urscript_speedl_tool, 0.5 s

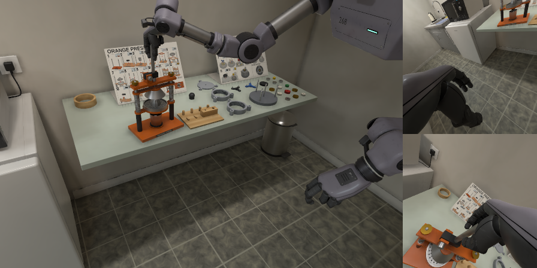R -178 344 1006, 0 100 0, -57 0 82, 18, tips 14 29 125, 22 63 126, 5 62 125, -12 42 57, -28 40 52. L 376 531 469, 11 98 18, 99 -12 8, 59, tips 15 -9 124, 24 -84 125, 5 -84 126, -11 -40 66, -27 -37 60. Base. Camera 1479, 3 58 81, 100 -6 0

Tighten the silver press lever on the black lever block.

speedl(in_tool([0.001, -0.001, 0.000, 0.00, -0.01, -1.97]), a=5) # right
rq_move(204) # right
set_thumb([0.002, 0.005, -0.002]) # right
set_index([0.000, 0.000, 0.000]) # right
set_middle([0.000, -0.004, 0.000]) # right
set_ring([0.000, -0.003, 0.010]) # right
set_little([0.001, -0.002, 0.008]) # right
speedl(in_tool([0.000, 0.000, 0.000, 0.00, 0.00, 0.00]), a=5) # left
rq_move(97) # left
set_thumb([0.000, 0.000, 0.000]) # left
set_index([0.000, 0.000, 0.000]) # left
set_middle([0.000, 0.000, 0.000]) # left
set_ring([0.000, 0.000, 0.000]) # left
set_little([0.000, 0.000, 0.000]) # left
set_base([0.000, 0.000, 0.000])
